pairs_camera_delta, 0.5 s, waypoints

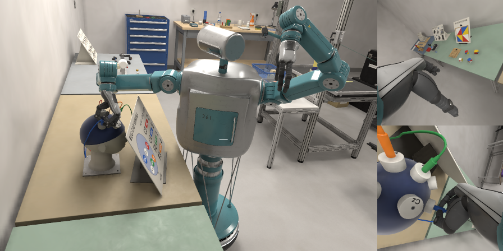R -352 -3 1161, -60 79 5, 79 61 -6, 0, tips 15 36 106, 19 57 108, 7 45 63. L 306 -145 979, -8 89 45, 14 -44 89, 96, tips 15 12 123, 21 -106 124, 4 -106 125. Base. Camera 793, 8 -89 -45

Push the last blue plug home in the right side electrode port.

R: position x=-5 y=+5 z=+6 rotation rx=+2.3 ry=+1.5 rz=-0.4 thumb thumb_x=+4 thumb_y=+13 thumb_z=-8 index index_x=+3 index_y=-14 index_z=-9 middle middle_x=+0 middle_y=+0 middle_z=+0 | L: position x=+0 y=-1 z=+1 rotation rx=-0.1 ry=+0.0 rz=+0.0 | base forward=+0 left=+0 turn_left=+0.0
